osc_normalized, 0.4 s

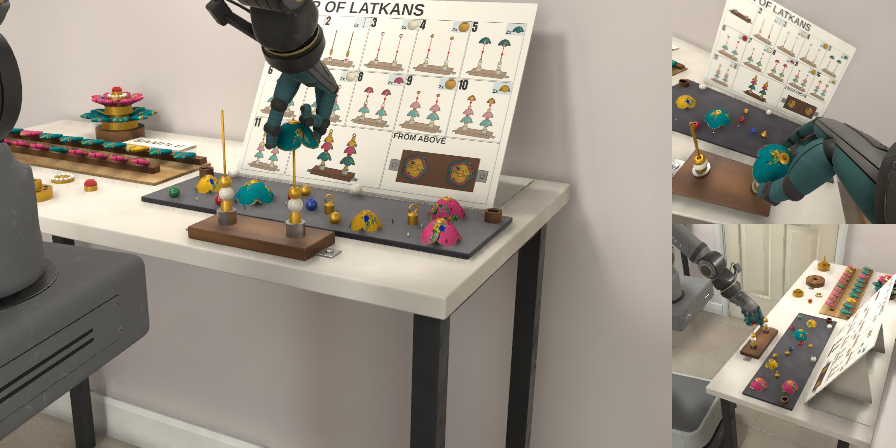R 455 -119 134, 5 32 -95, 91 -40 -9, 37, tips 13 5 104, 12 73 105, 5 36 60. Camera -422 -512 344, 89 35 -31, 36 -93 0

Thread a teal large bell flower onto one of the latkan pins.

[0.003, 0.002, -0.315, 0.000, 0.000, 0.000, 0.16, -0.002, 0.007, -0.001, 0.000, 0.000, 0.000, 0.000, 0.000, 0.000]
